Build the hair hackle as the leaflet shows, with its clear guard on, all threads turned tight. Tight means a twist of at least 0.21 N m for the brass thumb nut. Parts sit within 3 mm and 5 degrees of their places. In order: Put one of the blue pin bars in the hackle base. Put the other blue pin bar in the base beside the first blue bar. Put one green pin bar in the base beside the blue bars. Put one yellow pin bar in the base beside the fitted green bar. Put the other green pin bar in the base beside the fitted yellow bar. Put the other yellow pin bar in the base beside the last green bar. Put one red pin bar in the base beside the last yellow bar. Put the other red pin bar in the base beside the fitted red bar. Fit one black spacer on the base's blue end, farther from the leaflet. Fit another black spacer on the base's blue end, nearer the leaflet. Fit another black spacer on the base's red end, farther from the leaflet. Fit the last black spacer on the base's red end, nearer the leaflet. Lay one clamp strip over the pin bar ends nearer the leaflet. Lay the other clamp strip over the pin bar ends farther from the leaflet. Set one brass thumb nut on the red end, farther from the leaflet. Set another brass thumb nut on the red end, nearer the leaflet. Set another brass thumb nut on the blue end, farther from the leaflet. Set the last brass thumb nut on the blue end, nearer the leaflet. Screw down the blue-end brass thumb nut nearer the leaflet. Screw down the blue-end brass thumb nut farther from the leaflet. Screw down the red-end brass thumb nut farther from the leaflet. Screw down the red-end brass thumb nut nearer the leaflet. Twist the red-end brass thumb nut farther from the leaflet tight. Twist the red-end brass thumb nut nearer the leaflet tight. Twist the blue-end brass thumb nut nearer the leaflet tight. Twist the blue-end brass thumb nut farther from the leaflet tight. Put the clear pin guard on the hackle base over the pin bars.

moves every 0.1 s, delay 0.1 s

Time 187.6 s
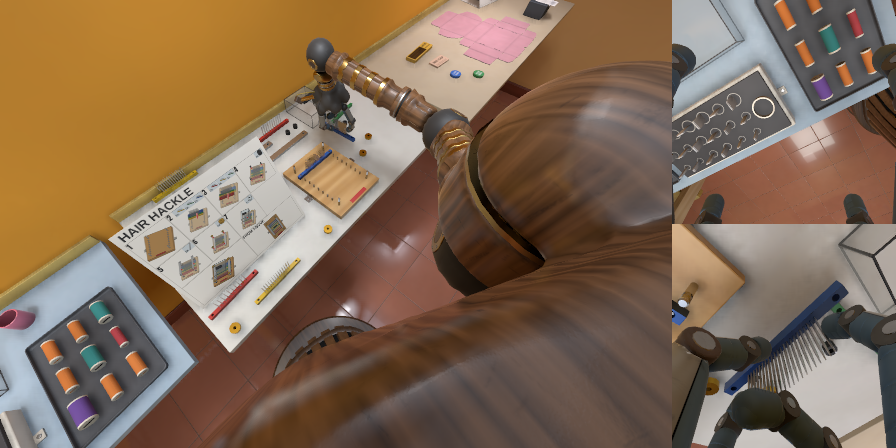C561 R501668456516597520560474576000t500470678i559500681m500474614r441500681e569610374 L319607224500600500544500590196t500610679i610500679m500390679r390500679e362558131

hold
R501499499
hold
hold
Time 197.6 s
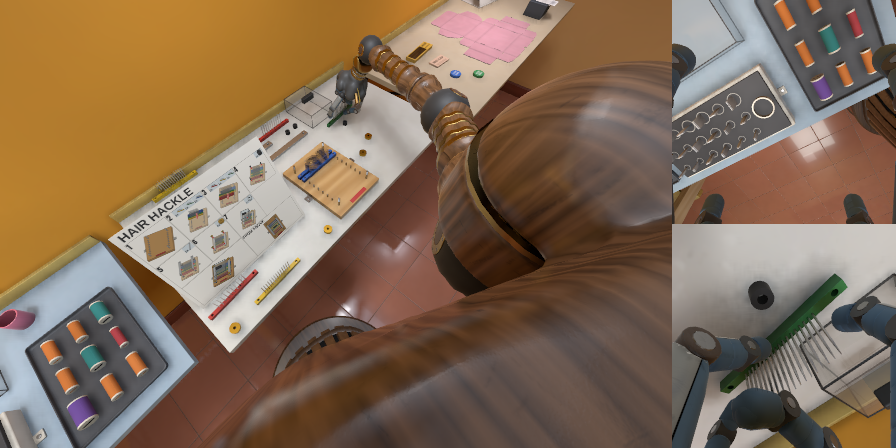C561 R505679493467591524426459553000t500470679i570500679m500474614r431500679e566601379 L319607224500600500544500590196t500610679i610500679m500390679r390500679e362558131

Ri489500501r511500501
Ri489500501r511500501
Ri489500500r511500500
Ri488500500r512500500
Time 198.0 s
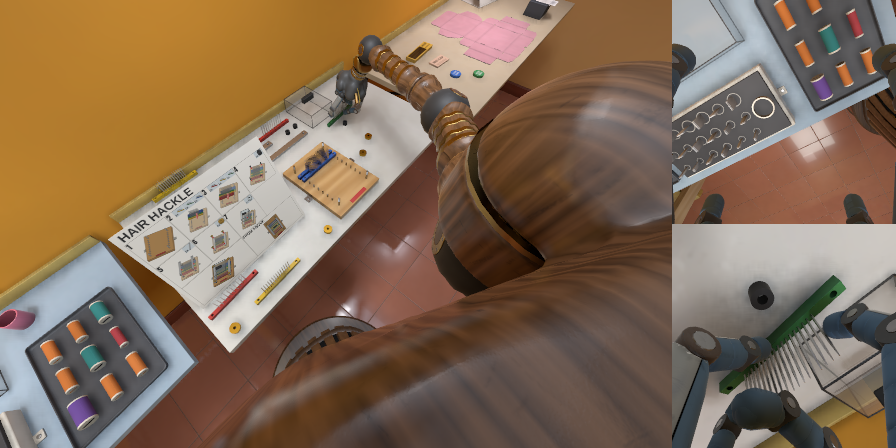C561 R505679493467591524426459553000t500470679i560500680m500474614r441500680e566601379 L319607224500600500544500590196t500610679i610500679m500390679r390500679e362558131

Ri488500499r512500499
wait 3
R500496499
R500492499
R501486499
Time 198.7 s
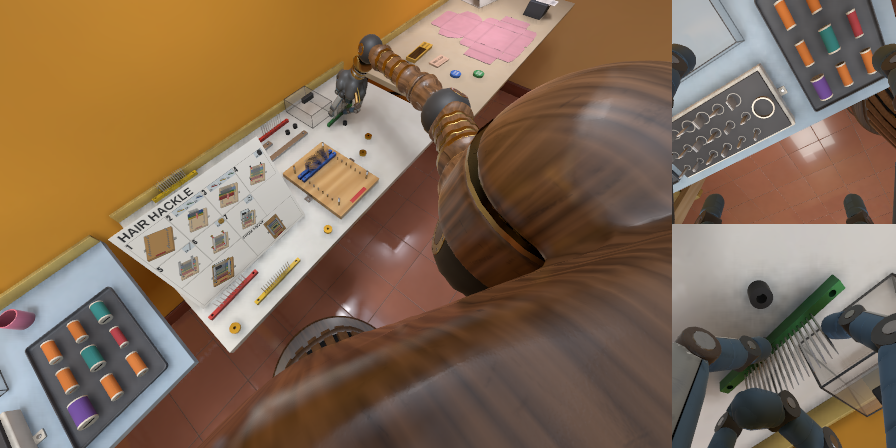C561 R505678492467591524426459553000t500470678i559500681m500474614r442500681e566601379 L319607224500600500544500590196t500610679i610500679m500390679r390500679e362558131

R501482499
R501478499
R501478499
R501483499
